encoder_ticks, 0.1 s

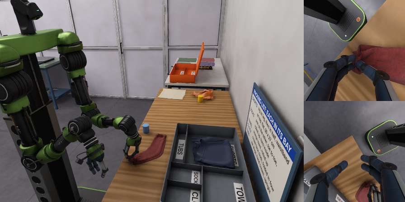R joints -4 -6 139 -18 -95 -160, 421 -234 192, 0 0 -100, -91 42 0, 30, tips 0 -24 145, 12 23 147, -12 23 146. L joints -24 5 101 -18 -96 -122, 450 48 44, -27 -20 -94, 74 58 -34, 0, tips 0 9 145, 12 -4 147, -12 -4 148. Torso joints 648. Base. Camera 839 -819 849, -23 88 -42, 97 24 -5
2008,1976,3626,1845,963,232,30,0,-24,145,12,23,147,-12,23,146,1774,2108,3195,1842,955,665,0,0,9,145,12,-4,147,-12,-4,148,648,0,0,2048

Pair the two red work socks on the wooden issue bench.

2008,1976,3627,1845,963,232,30,0,-24,145,12,24,146,-12,24,147,1805,2125,3175,1890,942,643,0,0,-17,130,12,15,136,-12,18,136,648,0,0,2048
